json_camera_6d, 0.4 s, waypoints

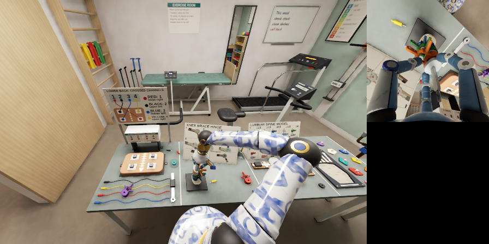R 89 275 741, -8 79 60, -99 0 -13, 39, tips 0 -22 144, 29 12 146, -28 10 146. Base. Camera 852, 0 -79 -61
{"arm": {"position": [0.089, 0.275, 0.741], "rotation": [0.102, 0.609, -0.786, -0.991, -0.001, -0.130], "gripper": 0.039, "thumb": [0.000, -0.022, 0.144], "index": [0.029, 0.012, 0.146], "middle": [-0.028, 0.010, 0.146]}, "base": [0.000, 0.000, 0.000]}

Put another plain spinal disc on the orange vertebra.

{"arm": {"position": [0.089, 0.276, 0.742], "rotation": [0.102, 0.610, -0.785, -0.992, -0.001, -0.130], "gripper": 0.025, "thumb": [0.000, -0.026, 0.145], "index": [0.021, 0.011, 0.144], "middle": [-0.021, 0.009, 0.144]}, "base": [0.000, 0.000, 0.000]}
